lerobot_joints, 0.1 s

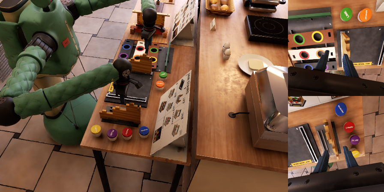R joints -47 108 60 114 105 -95 39, 643 -466 225, 0 -1 -100, 0 -100 1, 40. L joints 101 30 -85 107 102 -97 61, 693 2 221, 0 0 -100, -30 -95 0, 38. Torso joints 521. Base. Camera 863 -1237 1150, -10 65 -75, 98 17 2
{"right_j1.pos": -46.8, "right_j2.pos": 107.9, "right_j3.pos": 59.6, "right_j4.pos": 114.1, "right_j5.pos": 105.2, "right_j6.pos": -95.4, "right_j7.pos": 39.3, "right_grip.pos": 36, "left_j1.pos": 101.2, "left_j2.pos": 30.1, "left_j3.pos": -84.7, "left_j4.pos": 107.0, "left_j5.pos": 102.4, "left_j6.pos": -97.2, "left_j7.pos": 60.6, "left_grip.pos": 34, "t1.pos": 520.9, "forward.pos": 0.0, "left.pos": 0.0, "turn_left.pos": 0.0}

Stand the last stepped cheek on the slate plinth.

{"right_j1.pos": -45.7, "right_j2.pos": 110.7, "right_j3.pos": 55.4, "right_j4.pos": 113.8, "right_j5.pos": 105.7, "right_j6.pos": -91.0, "right_j7.pos": 40.1, "right_grip.pos": 36, "left_j1.pos": 99.7, "left_j2.pos": 33.0, "left_j3.pos": -85.2, "left_j4.pos": 105.8, "left_j5.pos": 100.3, "left_j6.pos": -96.9, "left_j7.pos": 40.8, "left_grip.pos": 34, "t1.pos": 521.6, "forward.pos": 0.0, "left.pos": -0.1, "turn_left.pos": 0.0}
